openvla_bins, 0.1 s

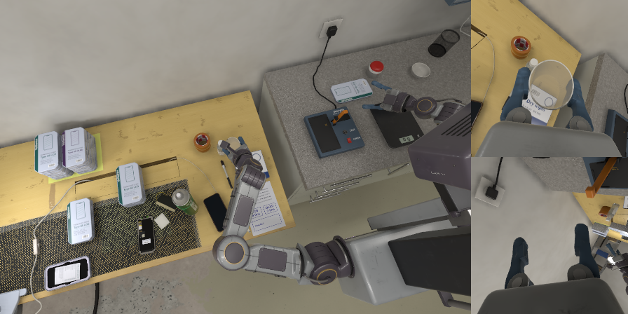R 497 -227 963, -68 -39 63, -23 92 32, 72. L -8 -42 972, -31 -47 83, 82 -57 -2, 55. Base. Camera 1913, -1 -35 -94

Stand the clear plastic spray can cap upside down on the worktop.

123 135 122 124 115 130 253 146 122 123 131 136 138 177 128 128 128
